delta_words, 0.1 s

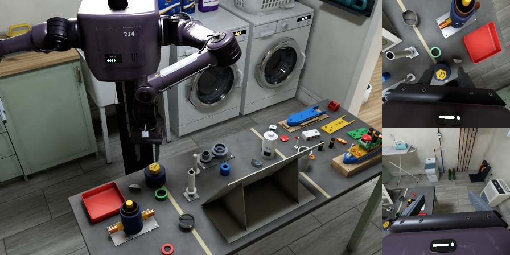R -588 630 801, 44 52 -73, -86 0 -51, 110. L -154 922 984, -3 99 -16, -100 -2 5, 58. Base. Camera 1107, 1 62 78, 100 -1 0

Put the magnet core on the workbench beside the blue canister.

R left 1 down 1 near 1 tipaway 0 L left 15 near 54 tipnear 4 cw 5 tipleft 1 B500500500
